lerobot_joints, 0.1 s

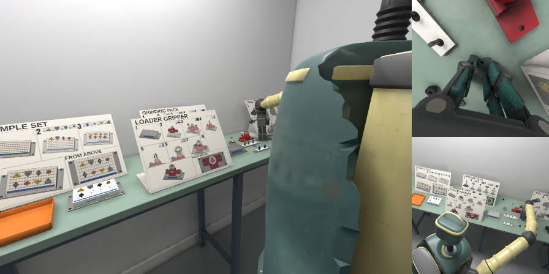R joints 105 9 54 56 119 76 -36, 956 -38 901, -3 -9 -100, 96 -27 -1, 22. Torso joints 603. Base. Camera -306 287 1276, 96 6 -28, 5 -100 -2
{"j1.pos": 104.7, "j2.pos": 9.0, "j3.pos": 53.7, "j4.pos": 56.4, "j5.pos": 119.4, "j6.pos": 76.4, "j7.pos": -36.2, "grip.pos": 20, "t1.pos": 602.9, "forward.pos": 0.0, "left.pos": 0.0, "turn_left.pos": 0.0}

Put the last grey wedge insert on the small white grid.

{"j1.pos": 105.7, "j2.pos": 9.1, "j3.pos": 53.9, "j4.pos": 56.9, "j5.pos": 119.8, "j6.pos": 77.1, "j7.pos": -34.8, "grip.pos": 16, "t1.pos": 602.9, "forward.pos": 0.0, "left.pos": 0.0, "turn_left.pos": 0.0}
